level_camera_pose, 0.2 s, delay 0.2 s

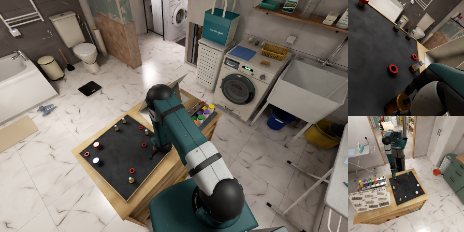R -120 946 470, 0 100 0, -52 0 86, 17, tips 15 24 124, 15 69 126, 6 43 74. Base. Head -18 52. Camera 1001, 0 79 62, 100 0 0
R470736368500600500448500586017t500500500i500500500m500500500 B500500500 E500500

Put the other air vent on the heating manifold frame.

R470735368500600500448500585000t502520495i503478494m500500495
